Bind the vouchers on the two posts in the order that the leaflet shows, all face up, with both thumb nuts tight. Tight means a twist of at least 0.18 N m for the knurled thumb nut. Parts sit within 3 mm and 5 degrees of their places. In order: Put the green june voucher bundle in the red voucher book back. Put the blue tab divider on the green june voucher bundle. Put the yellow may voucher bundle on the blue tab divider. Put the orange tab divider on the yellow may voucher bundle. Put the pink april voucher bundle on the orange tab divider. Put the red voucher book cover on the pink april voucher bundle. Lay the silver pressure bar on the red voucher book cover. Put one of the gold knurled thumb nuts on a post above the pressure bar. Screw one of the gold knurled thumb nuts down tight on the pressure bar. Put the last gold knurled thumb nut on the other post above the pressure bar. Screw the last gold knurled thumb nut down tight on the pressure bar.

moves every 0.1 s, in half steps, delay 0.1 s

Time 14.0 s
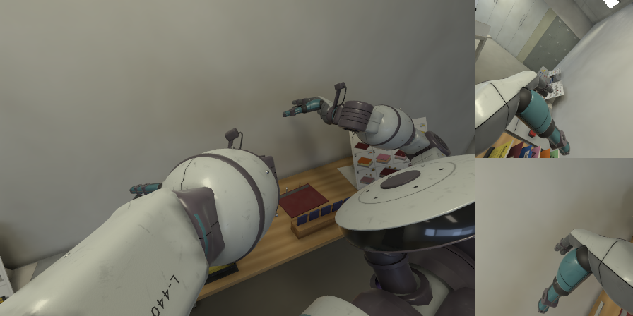C533 R545587457411519542545512589119t521486652i530630654m506630655e673634436 L444585359433528569572500569119t521513652i530370654m506370654e470530244

hold
R500496500 L500498500
R502488499e494498502 L502490499e506488498
R501478497e491494503 L501478497e511474496
R501470497e490484501 L501468497e513464496
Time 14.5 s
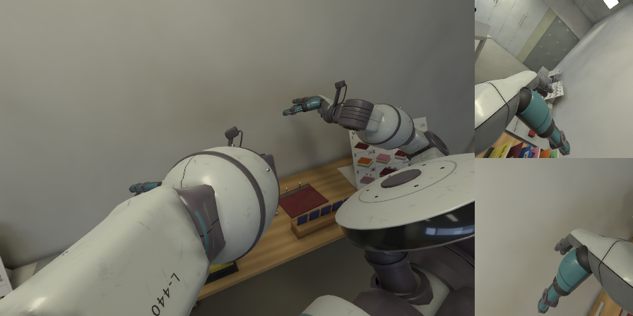C533 R545584457411519542544512589119t521486652i530630654m506630655e671634436 L444582359433528569572500569119t521513652i530370654m506370654e471528243

R501462497e492476501 L501462497e511460496
R500454500e490470501 L500454500e511458496
R500446500e486466503 L500448500e510458492
R500450500e490466501 L500450500e506460494
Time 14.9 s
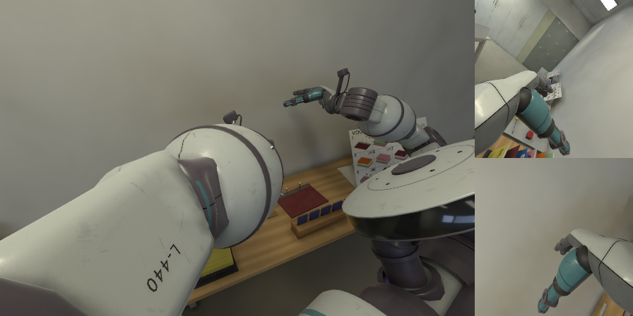C533 R545574457411519542544512589119t521486652i530630654m506630655e669627436 L444572358433528569572500569119t521513652i530370654m506370654e474519242

R500456500e496466499 L499456498501500502500e503462497
R500460500503500501500e497466499 L500458500e501462497
R500462500e499466496 L500462500e501462497
R500460500500500500500e497464499 L502460499e501462497
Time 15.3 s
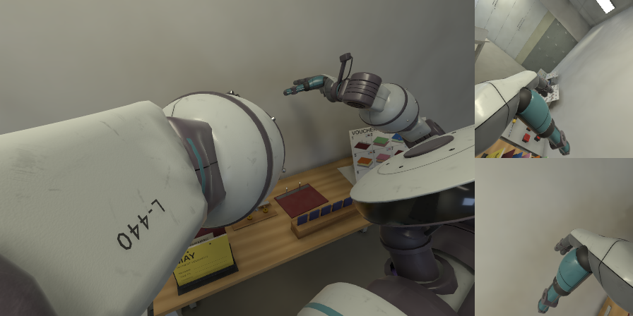C533 R545565457411519542544511589119t521486652i530630654m506630655e668620436 L444563358433527569572501569119t521513652i530370654m506370654e474510241

R500458500e497462499 L502460499e501462497
R499460498e499464496 L500460500e501462497
R499458498e497464497 L499458498502500499500e501462497
R500458500e501462496 L499458498e501460497
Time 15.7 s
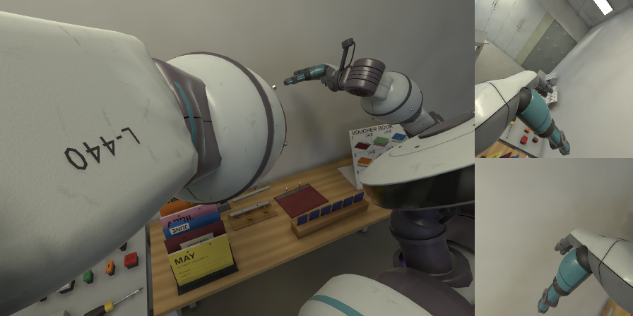C533 R545555456411519542544511589119t521486652i530630654m506630655e667611435 L444554358433527569572500569119t521513652i530370654m506370654e475502240

R502456499e503458495 L500458500e499458498
R502456499e501458496 L500456500e500458500
R501454497e500458494 L502454499e501458497
R499458498e504458492 L502458499e502458499
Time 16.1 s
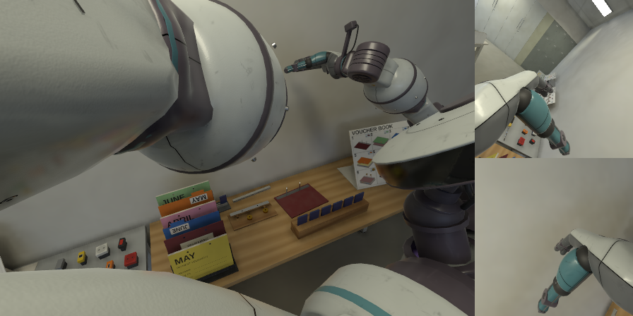C533 R546547456411519542544511589119t521486652i530630654m506630655e667604435 L444545358433527569572500569119t521513652i530370654m506370654e475495240

R500460500501500502500e506458492 L501460497e500458500
R502456499e503458491 L499456498e499458498
R502458499e505456490 L500458500e500456500
R500460500e505456490 L502460499e499456503
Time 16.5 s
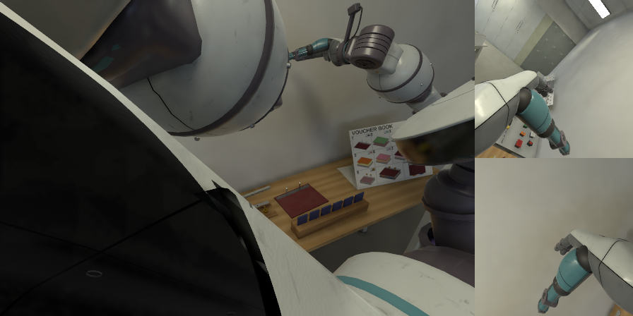C533 R546536456411518542544512589119t521486652i530630654m506630655e668593432 L444534358433527569572500569119t521513652i530370654m506370654e475483240

R500460500e504456488 L500460500e499456503
R500458500e504456486 L500458500e498456501
R501462502e508456485 L498462501e497458503
R499474503499500498500e511462482 L499472503e496460508
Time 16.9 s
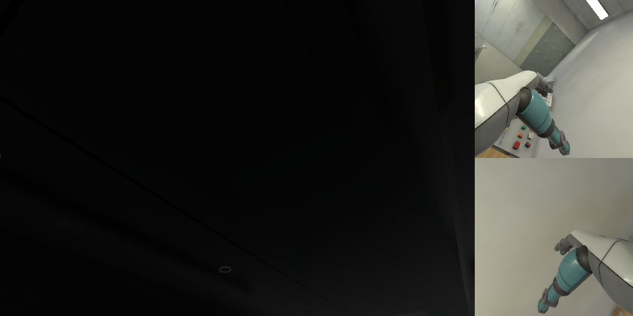C533 R546527456411518542544512589119t521486652i530630654m506630655e670583429 L444525358433527569572500569119t521513652i530370654m506370654e475474240

R497488503e511470482 L497486505e496464514
R496498506e504486488 L496496506497500499500e496480512
R498506507497500499500e497500497 L496504506
hold
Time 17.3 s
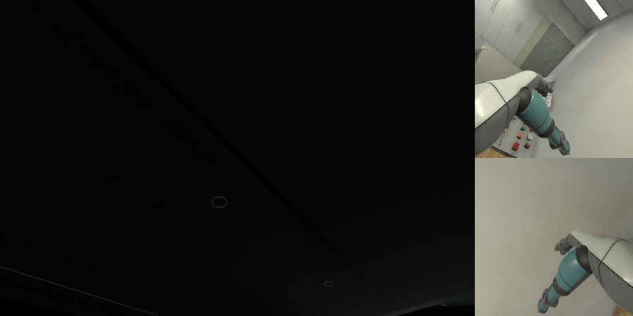C533 R545526457411519542544512589119t521486652i530630654m506630655e671579427 L444524359433528569572500569119t521513652i530370654m506370654e474468242

R500494500 L500496500
R501492496
hold
hold
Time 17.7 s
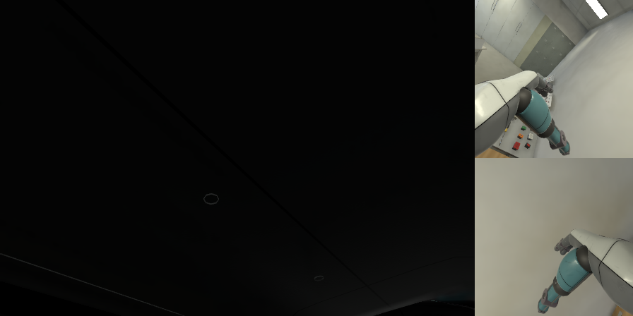C533 R545527457411520542544512589119t521486652i530630654m506630655e671580427 L443525359433528569572500569119t521513652i530370654m506370654e473469243

Li501500500
Li502500500m501500500
Li503500500m502500500
Lm503500500
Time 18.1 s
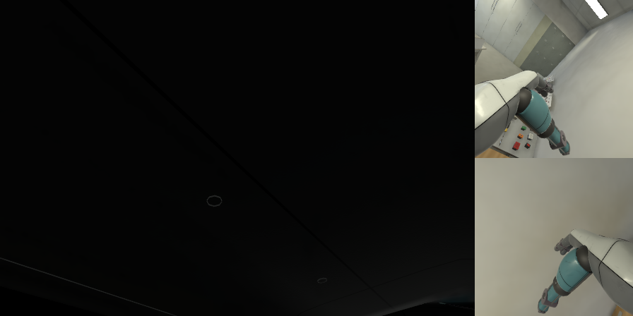C533 R545527457411520542544512589119t521486652i530630654m506630655e671580427 L443525359433528569572500569119t521514652i532371654m507370654e473469243

hold
hold
Li501500500
hold
hold
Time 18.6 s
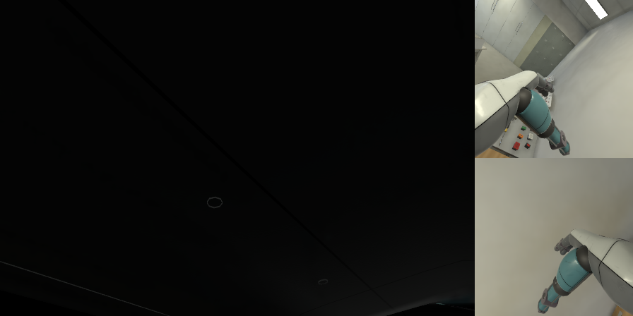C533 R545526457411520542544512589119t521486652i530630654m506630655e671580427 L443525359433528569572500569119t521514652i534371654m509370654e474469243

Ri501500500
Ri502500500m501500500
Ri503500500m502500500
Rm503500500
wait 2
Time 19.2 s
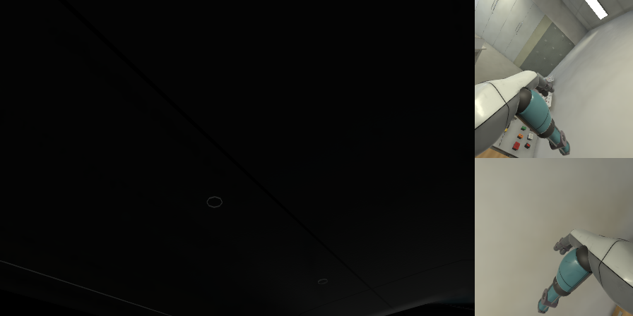C533 R545526457411520542544512589119t521486652i533629654m509630655e671580427 L443524359433528569572500569119t521514652i534371654m509370654e474469243

Ri501500500
hold
R492506494498496501500t500502501i500495501m500498500
R468528479488484502500t500505501i500491501m500494500
R444548459478472503500t500509501i500489501m500491500
R431560443472462505500t500511501i500490500m500489500
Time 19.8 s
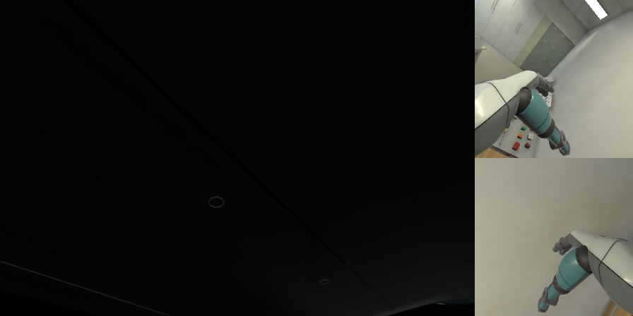C533 R538532452407522530534521592112t521490653i533620655m509625654e669583427 L444524359433528569572500569119t521514652i534371654m509370654e474469243

R427564432467458509500t500512501i500490500m500489500
R431562420462454513500i500490500m500489500
R436554409460452513500i500489500m500489500
R447544404457454516500t500501498i500489500m500489500
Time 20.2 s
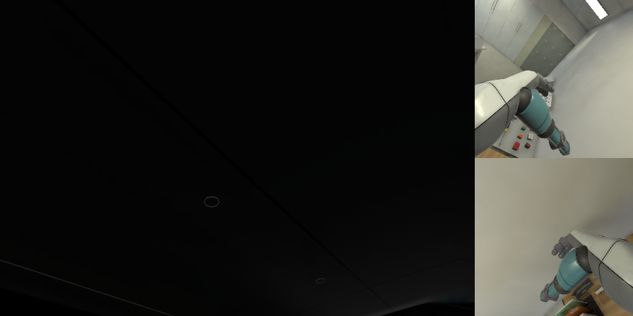C533 R523545433402517492501547588086t522503654i533608655m509611654e665592427 L443524359433528569572500569119t521514652i534371654m509370654e474469243

R455536401454454520500t500504499i500489500m500489500
R466524404453454522500t500508500i500490500m500489500
R477512406451456523500t500510500i500489500m500489500e495558485
R491500415449460523500t500511500i500489500m500489500
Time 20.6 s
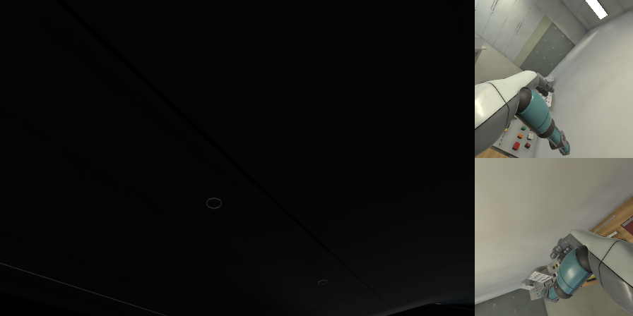C533 R515550410409493459467572561066t522510654i533594655m509597655e663605425 L443524359433528569572500569119t521514652i534371654m509370654e474469243

R500490424447462526500t500510500i500494500m500489500
R510480436446464526500t500510500i500495500m500495500
R518474448444466527500t500510500i500497500m500495500
R527468461444470529500t500511500m500497500
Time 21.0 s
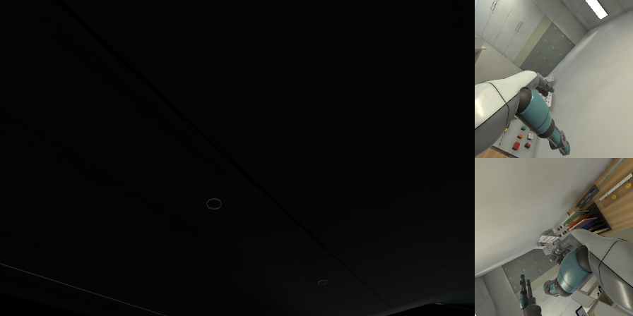C533 R517545396423462448445580523047t522520654i533587655m509588655e661616421 L443524359433528569572500569119t521514652i534371654m509370654e473469243

R534466476442472530500t500501500i500498500m500498500
R540466493442474528500t500509498i500494498m500494498
R544466506440476528500t500502500i500500499m500499500
R549470522439480526500t500503500i500500499
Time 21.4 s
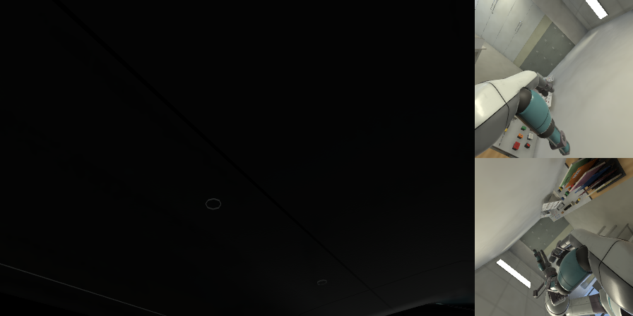C533 R525536392443428460430568478034t522529653i533582654m509583654e657634412 L443524359433528569572500569119t521514652i534371654m509370654e473469243

R554476535437482527500t500509499i500498500m500497500
R558484548437484527500t500501500i500501501m500501500
R560494560437484525500i500502501
R561504570437486525500t500497501
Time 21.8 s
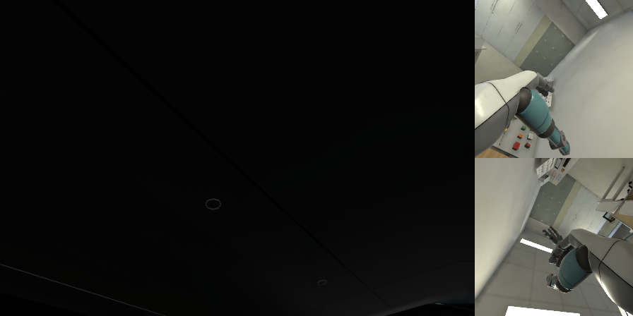C533 R540531404463407498426531441031t522533653i533583654m509583654e650657394 L443524359433528569572500569119t521514652i534371654m509370654e473469243

R562514579435488526500
R562528585434490524500
R562542587435490521500
R562556587435490521500
